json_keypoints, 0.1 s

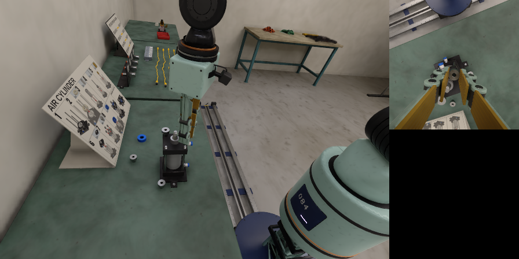R 577 -160 1057, 0 -1 -100, 49 87 0, 24. Camera 660 254 1433, -19 -74 -64, -98 14 12
{"arm": {"points": [577.1, -159.9, 1176.8, 566.3, -179.9, 1056.9, 587.9, -141.1, 1056.7]}}

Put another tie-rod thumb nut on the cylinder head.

{"arm": {"points": [577.0, -159.9, 1167.8, 568.5, -176.0, 1047.8, 585.7, -145.1, 1047.7]}}
